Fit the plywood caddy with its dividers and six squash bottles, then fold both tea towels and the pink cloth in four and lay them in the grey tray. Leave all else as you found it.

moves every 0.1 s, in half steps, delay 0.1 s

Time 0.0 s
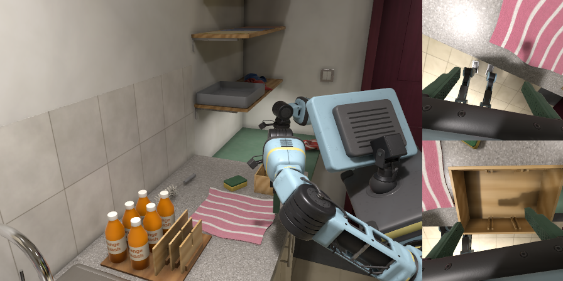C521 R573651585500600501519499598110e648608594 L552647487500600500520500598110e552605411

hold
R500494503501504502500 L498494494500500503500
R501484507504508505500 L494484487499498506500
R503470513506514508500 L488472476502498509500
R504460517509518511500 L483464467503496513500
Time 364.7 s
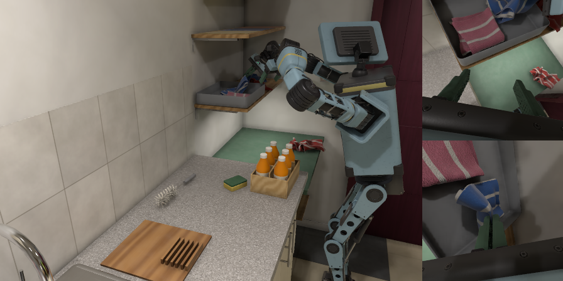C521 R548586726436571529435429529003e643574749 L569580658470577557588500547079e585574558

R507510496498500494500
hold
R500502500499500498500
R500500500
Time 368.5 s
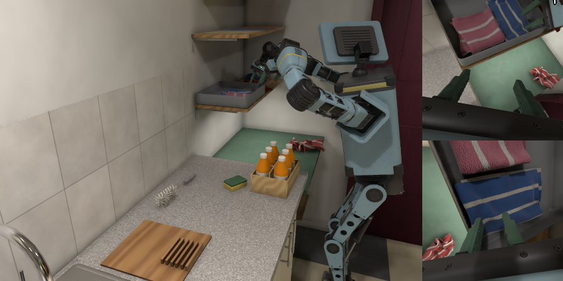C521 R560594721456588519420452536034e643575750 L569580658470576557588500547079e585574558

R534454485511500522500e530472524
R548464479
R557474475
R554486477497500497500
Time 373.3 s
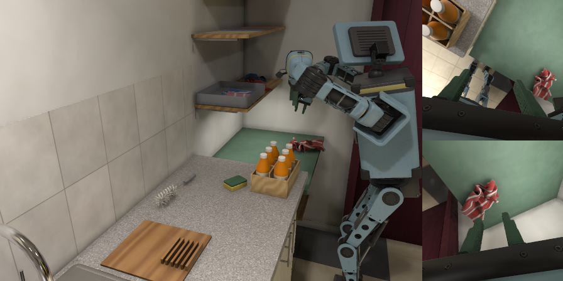C521 R632644734503590544415479548034e680580765 L602609656501600505503495600079e597567576

R532552530505508491500 L516534510511476478500
R534552532505508491500 L515534509509476480500
R531552532505506491500 L513534510509476480500
R531552532505508491500e506520511 L514534511509476480500e495524484
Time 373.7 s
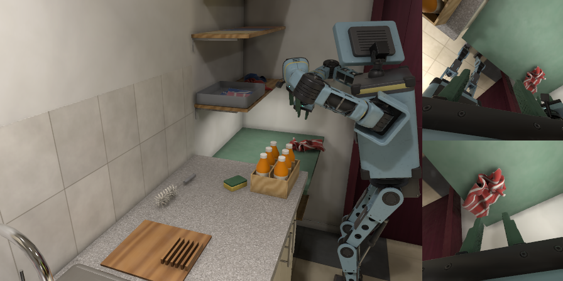C521 R639656740512588547416483552034e682586769 L605617658515598513483489598079e594574574

R532552530505508491500 L513534510509476480500e495520481
R534550532505508491500 L513532510509474480500e494526479
R532550533505508491500 L513532510510474481500e494528477
R530548537505508491500 L514532511510476481500
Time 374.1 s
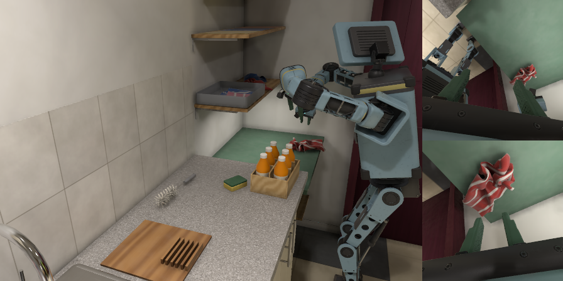C521 R646667747521585549418487557034e684591771 L608624660526594524463487592079e593579570

R531544542502508490500 L514532511511476478500
R534540545501510492500 L512532511511476478500
R534538545502510493500 L512532511509476480491
R534538545502510493500 L513532513513478481500
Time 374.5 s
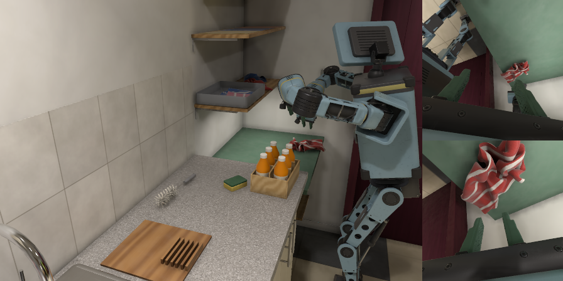C521 R653676756530582548422492562034e689597774 L611631663535587536445488583079e592586565

R534538547501510492500 L513532513516478482481
R532538546501510492500 L513530513518478480500
R532536546501510492500 L511528514519480482490
R532536546501510492500 L511530514519480482500
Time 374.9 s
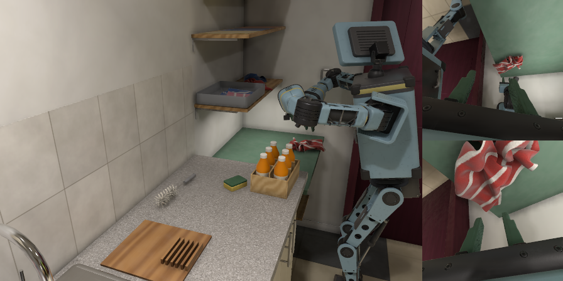C521 R660684766538580546426496568034e695601777 L614637666539576552431487571050e592594559

R534536545502510493500 L510528512519480482493
R530532540502508493500 L509526511516482485500
R525528534501508494500 L509522508513484487500
R517520525 L506516508510488490500
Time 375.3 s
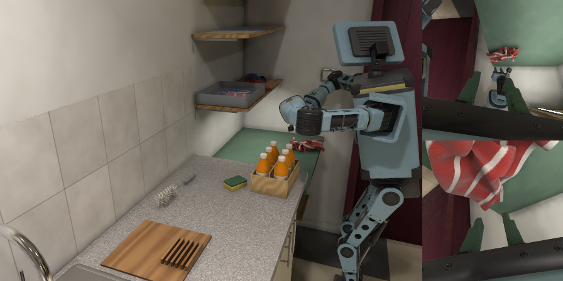C521 R667691775546577544431499572034e698605778 L616643668540564566421488560043e593601555

R511514517500502497500 L504510505506492492500
R505506509502502499500
L500502500502498499497
hold
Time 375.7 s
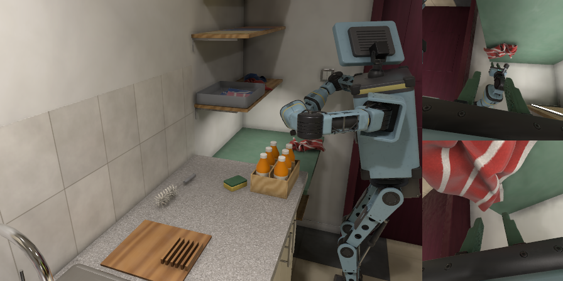C521 R668693777547577544432500574034e699606778 L617644669539561569418489556040e593603553

hold
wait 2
R504506507497500500500
R510512518e519512505
R516520529494502499500e532520508
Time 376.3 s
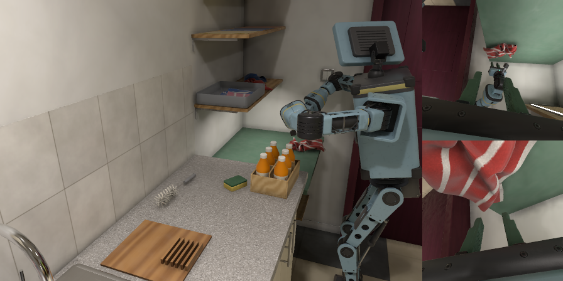C521 R669694778547577543432501574034e701607779 L617644669539561569418489556040e593603553

R520526538493504501500
R523530544491504502500
R524532545491502502500e539522507
R524536542491502502500
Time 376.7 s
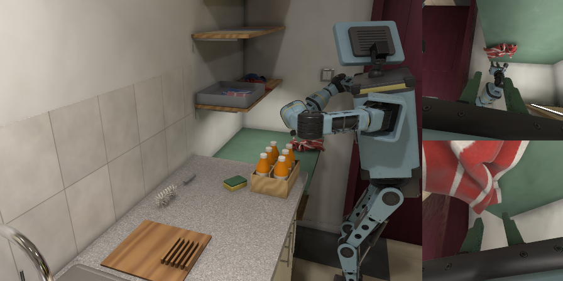C521 R673699786548580537434504575034e708611780 L617644669539561569418489556040e593603553

R523538538493502501500
R518538529
R515538519498500501500
R510530510
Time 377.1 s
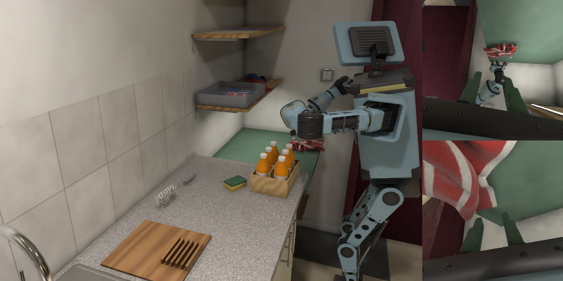C521 R678708793548581533435507575034e711615780 L617644669539561569418489556040e593603553

R507520505
R503510503
hold
R500500500
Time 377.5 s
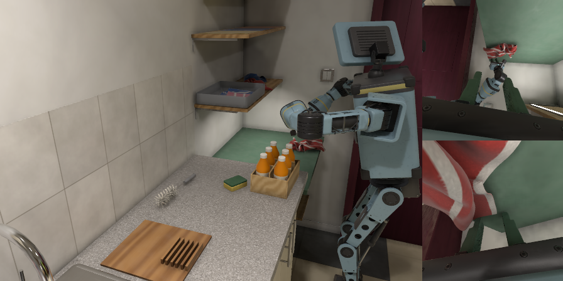C521 R679711795547582533435507575034e711616780 L617644669539561569418489556040e593603553

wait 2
R497506497
R496510495
hold
R500502500500500500503
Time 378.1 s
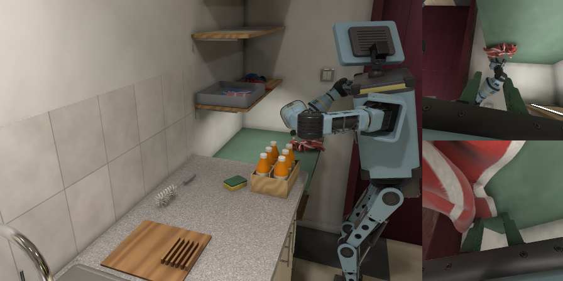C521 R679712794547582533435507576034e710617780 L617644669539561569418489556040e593603553

hold
hold
hold
hold
R500502500499500498494
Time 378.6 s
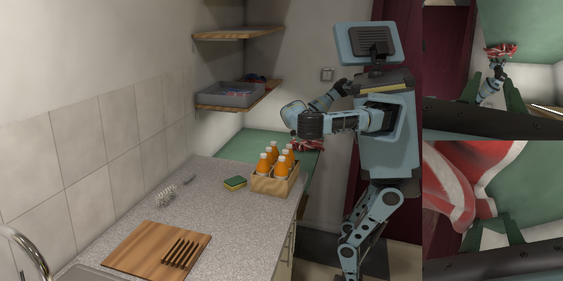C521 R679712794547581534435507576037e710617780 L617644668539561569418489556040e593603553

R502502499499502498489
R505502496496502498500
R506502495496502498495
R508502494497502497500
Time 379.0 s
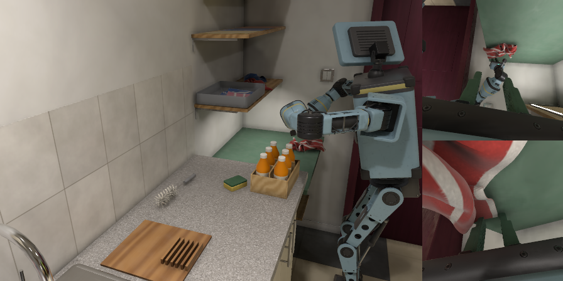C521 R679712794548582532436509576021e710617780 L617644669539561569418489556040e593603553

R508502494497504497491
R506502495495504497500
R506502495493504495497
R508502494495504494500
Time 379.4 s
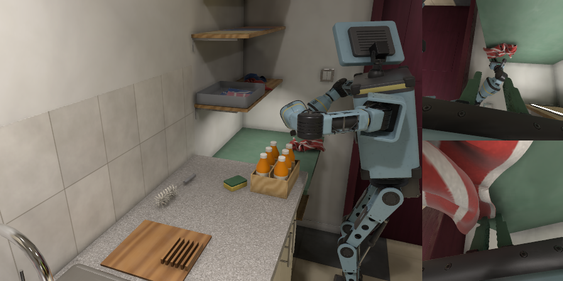C521 R680712793551581529438512577010e709617780 L617644669539561569418489556040e593603553

R508502494495504494497
R508502494
R506502495499502498503
hold
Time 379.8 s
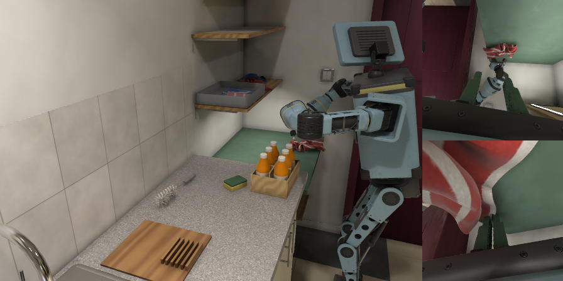C521 R681712792554580526440515578005e709618779 L617644669539561569418489556040e593603553

hold
R503502500500500500495
hold
hold
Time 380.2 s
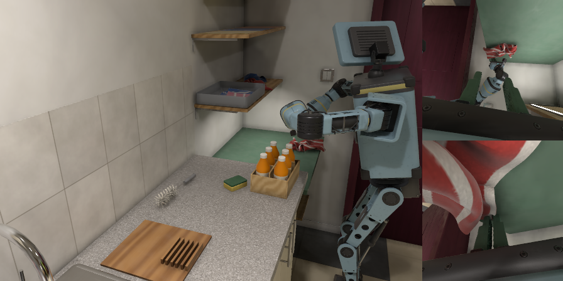C521 R681712791554580526440515578001e709618779 L617644669539561569418489556040e593603553

hold
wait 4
R497492500
R492482496503498500500
R487470493504496502500
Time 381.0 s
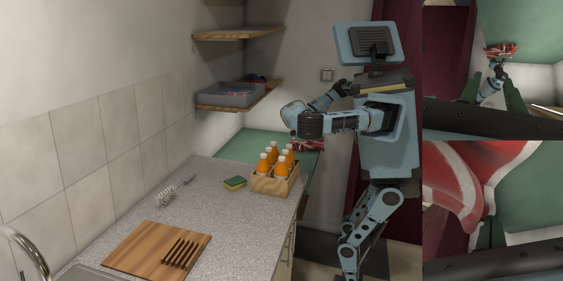C521 R681711791554580526440515578001e709617780 L617644669539561569418489556040e593603553

R483462488505496503500
R480460482505496503500
R478460476505494503500
R474462472504492502500e490480500
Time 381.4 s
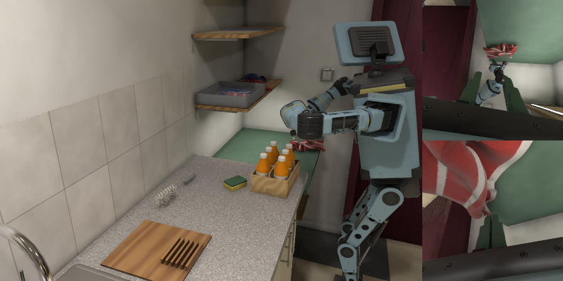C521 R677703788551580531437511577001e710614780 L617644669539561569418489556040e593603553

R473464470504492502500
R472466469503494503500
R473468470503494503500
R473466470504492505500
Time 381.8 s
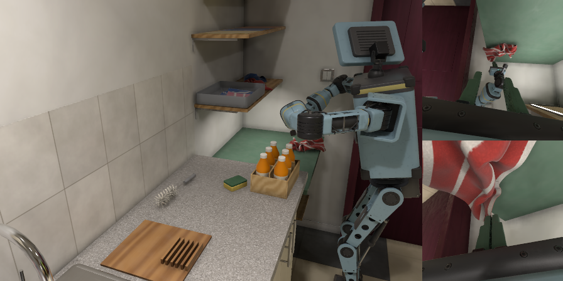C521 R671695781547581535433507574001e707610780 L617644669539561569418489556040e593603553

R475466469503492503500
R476470473503494503500
R480476478504496502500
R486484483501496502500
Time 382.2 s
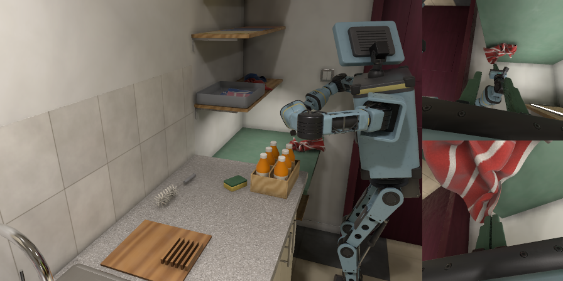C521 R666689776543581540429503570001e704608779 L617644669539561569418489556040e593603553

R490488488
hold
hold
hold
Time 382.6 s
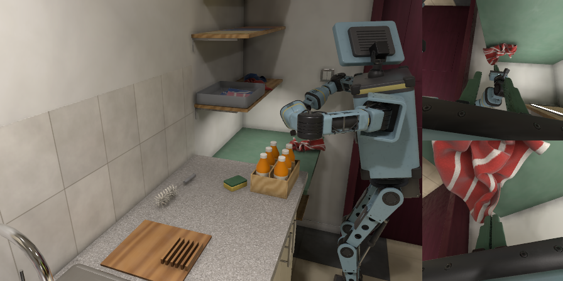C521 R664687773542581541428503569001e703608779 L617644669539561569418489556040e593603553

R500500500
hold
hold
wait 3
R495490494501498502500
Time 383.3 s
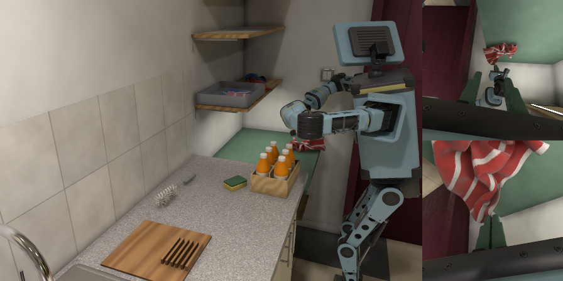C521 R664687773542581541428503569001e703608779 L617644669539561569418489556040e593603553

R489476483501496502500
R481460474500494500500e483480495
R478452469502492499500e478474495
R475444463503492500500
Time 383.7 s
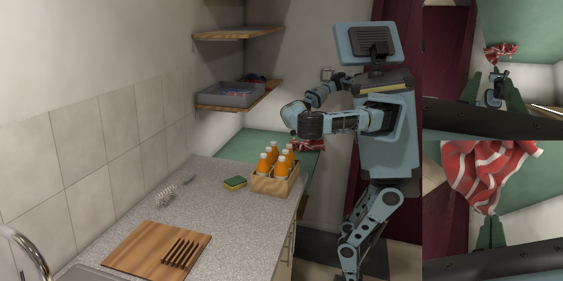C521 R661680770540581542425502566001e700604778 L617644669539561569418489556040e593603553

R474442462501492502500
R473438460501492502500e469458487
R473440460500492500500e465446482
R472438459500492500500e464440478
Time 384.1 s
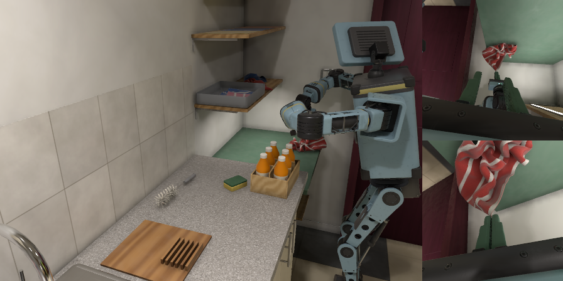C521 R656668761537581546421501562001e694596776 L617644669539561569418489556040e593603553

R473438460500492500500e470442478
R476440461501492502500e469440474
R478438461501492502500e473442473
R482436458500492500500e477446472
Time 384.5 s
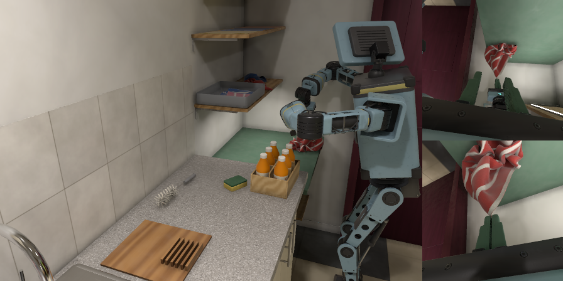C521 R650654753533581549418500557001e687583771 L617644669539561569418490556040e593603553

R483434457500492500500e481438467
R486436457500494500500e482436463
R486438457499494498500e486436460
R484436459499494498500e488446463
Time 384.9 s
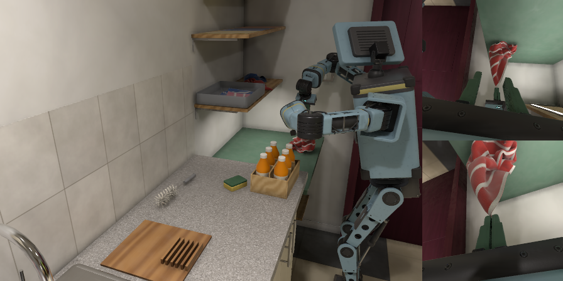C521 R646640744530581550415500552001e683570763 L617644669539561569418489556040e593603553

R484436459500494500500e490444459
R487438459500494500500e492442455
R487436459500494500500e493452457
R486432457500492500500e497454458
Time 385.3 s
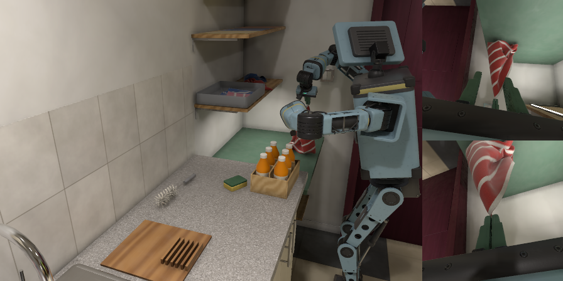C521 R643627735528581552412500548001e682558754 L617644669539561569418489556040e593603553

R487438459e499450452
R490434459500494500500e506450454
R494432461e508460462
R497434464497496500500e506472472
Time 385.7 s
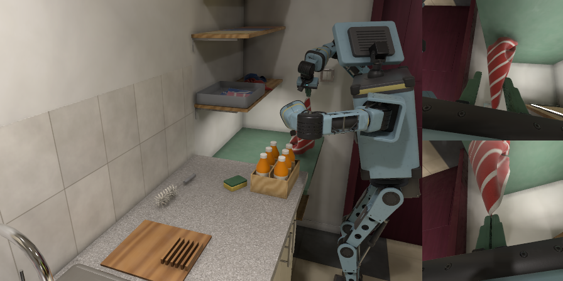C521 R640612726526581553410500544001e682549745 L617644669539561569418489556040e593603553

R498432466e508476475
R498430466498498501500e510474474 Le498494501
R499434467498498501500e507478474
R499434470498498501500e510476474
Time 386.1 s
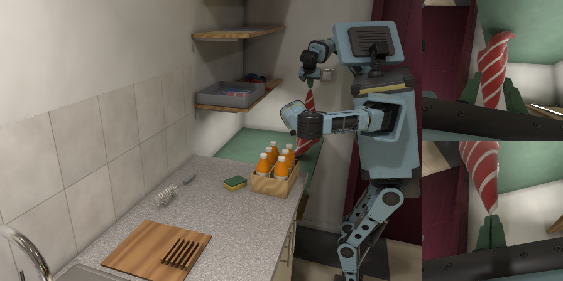C521 R640598718524582552409500543001e684543739 L617644669539561569418490556040e593602553

R500452474497498500500e505480475
R499466483e508482478
R498474488e510484481
hold
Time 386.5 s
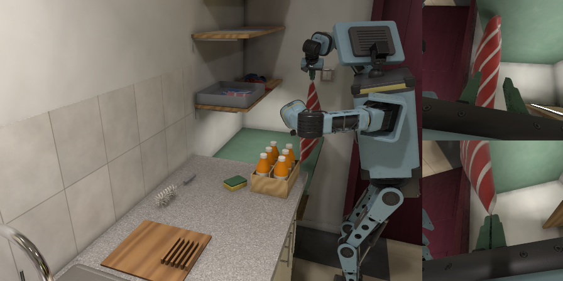C521 R640588713523583551409500541001e686539734 L617644669539561569418489556040e593602553

hold
R500498500
hold
R500500500
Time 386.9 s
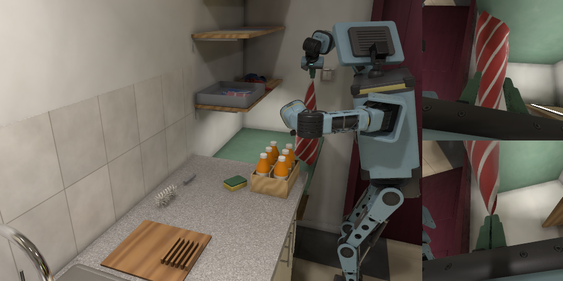C521 R640586713523583551409500542001e686539733 L617644669539561569418489556040e593602553

hold
hold
hold
hold
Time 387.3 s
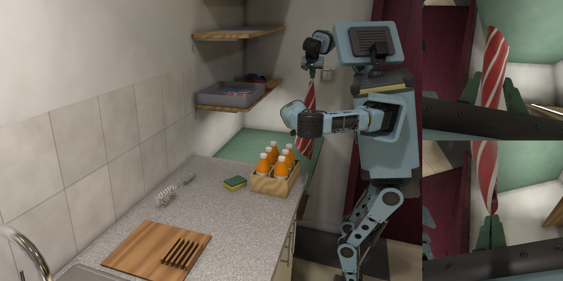C521 R640587713523583551409500542001e686539733 L617644669539561569418489556040e593602553

hold
hold
hold
hold
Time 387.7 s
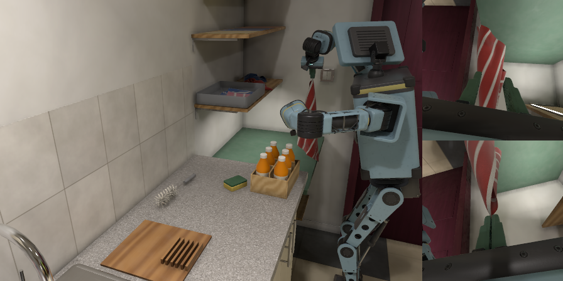C521 R640587713524583551409500542001e686539733 L617644669539561569418489556040e593602553

hold
hold
hold
hold
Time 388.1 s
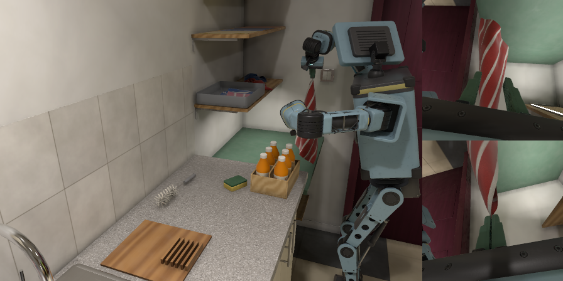C521 R640587713524583551409500542001e686539733 L617644669539561569418489556040e593602553

hold
hold
hold
hold
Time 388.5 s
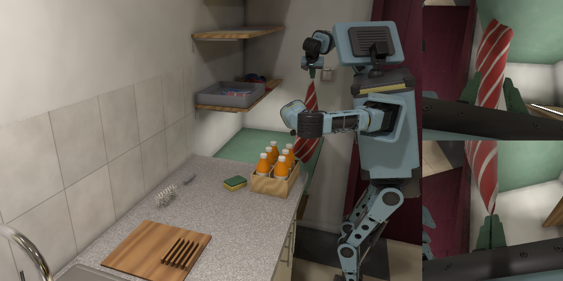C521 R640587713524583551409500542001e686539733 L617644669539561569418489556040e593602553

hold
hold
hold
hold
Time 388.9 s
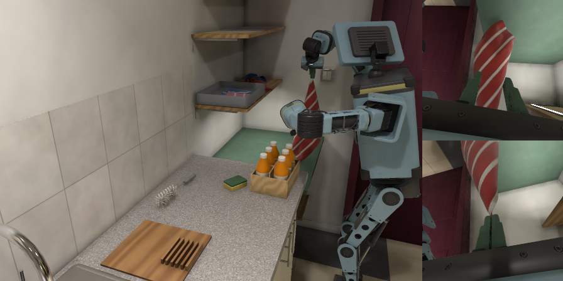C521 R640587713524583551409500542001e686539733 L617644669539561569418489556040e593602553

hold
hold
hold
hold
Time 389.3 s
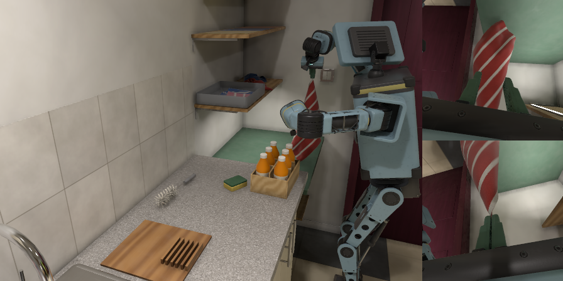C521 R640587713524583551409500542001e686539733 L617644669539561569418489556040e593602553

hold
hold
hold
hold
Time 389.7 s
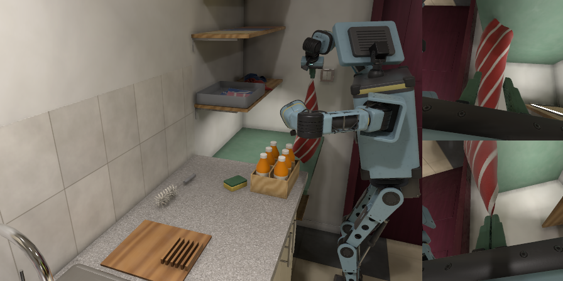C521 R640587713524583551409500542001e686539733 L617644669539561569418489556040e593602553

hold
hold
hold
hold
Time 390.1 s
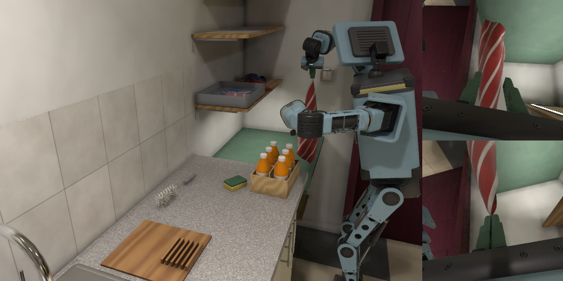C521 R640587713524583551409500542001e686539733 L617644669539561569418489556040e593602553

hold
hold
hold
hold
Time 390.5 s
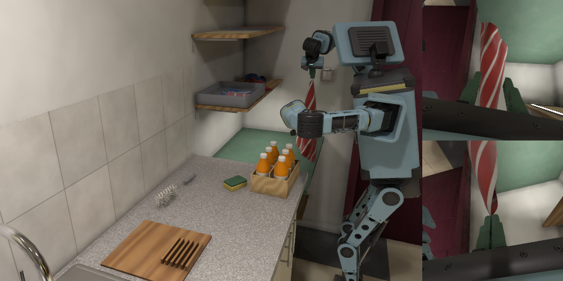C521 R640587713524583551409500542001e686539733 L617644669539561569418489556040e593602553

hold
hold
hold
hold
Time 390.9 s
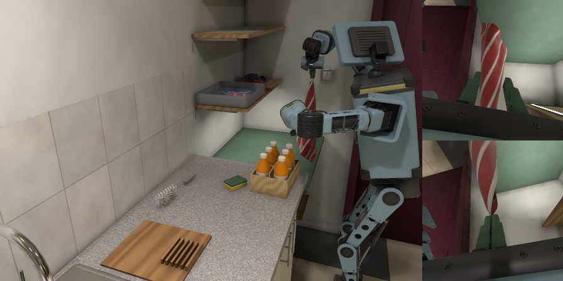C521 R640587713524583551409500542001e686539733 L617644669539561569418489556040e593602553

hold
hold
hold
hold
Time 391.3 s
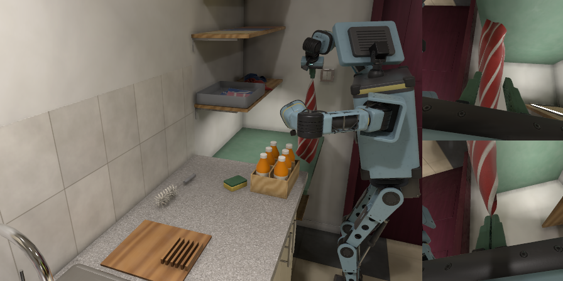C521 R640587713524583551409500542001e686539733 L617644669539561569418489556040e593602553

hold
hold
hold
hold
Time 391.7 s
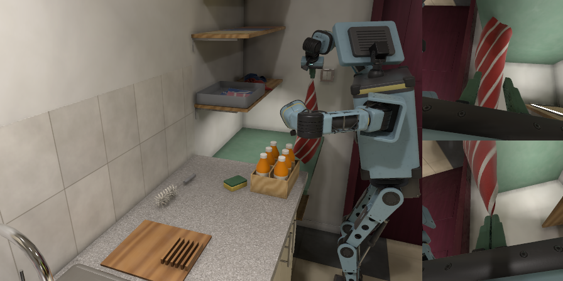C521 R640587713524583551409500542001e686539733 L617644669539561569418489556040e593602553

hold
hold
hold
hold
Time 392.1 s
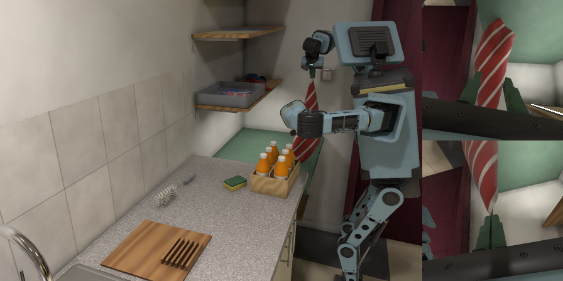C521 R640587713524583551409500542001e686539733 L617644669539561569418489556040e593602553

hold
hold
hold
hold
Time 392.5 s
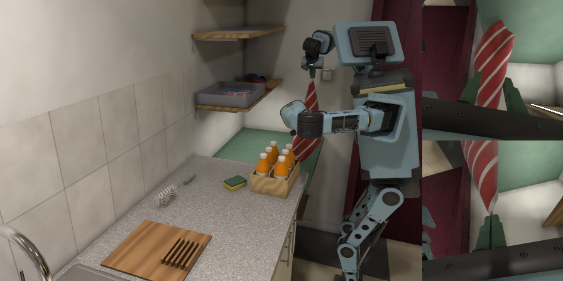C521 R640587713524583551409500542001e686539733 L617644669539561569418489556040e593602553

hold
hold
hold
hold
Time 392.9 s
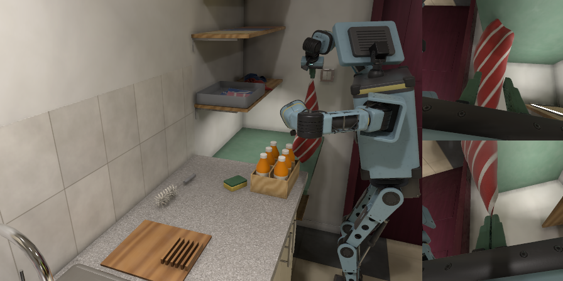C521 R640587713524583551409500542001e686539733 L617644669539561569418489556040e593602553

hold
hold
hold
hold
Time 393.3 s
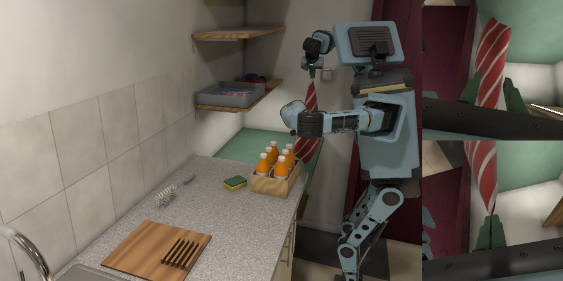C521 R640587713524583551409500542001e686539733 L617644669539561569418489556040e593602553

hold
hold
hold
hold
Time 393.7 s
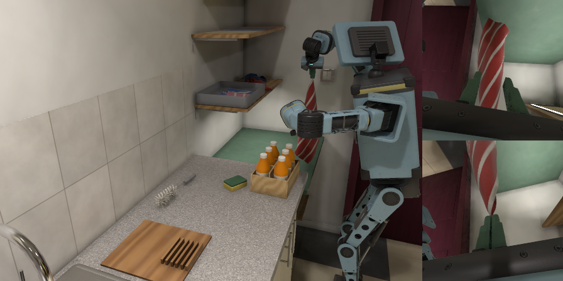C521 R640587713524583551409500542001e686539733 L617644669539561569418489556040e593602553

hold
hold
hold
hold
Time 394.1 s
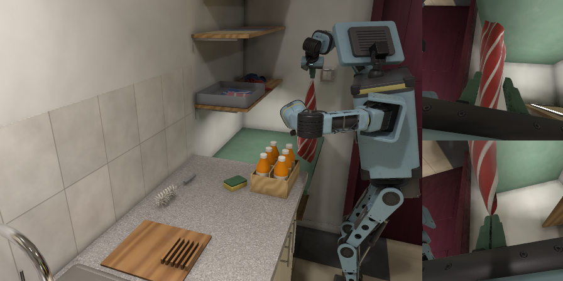C521 R640587713524583551409500542001e686539733 L617644669539561569418489556040e593602553

hold
hold
hold
hold
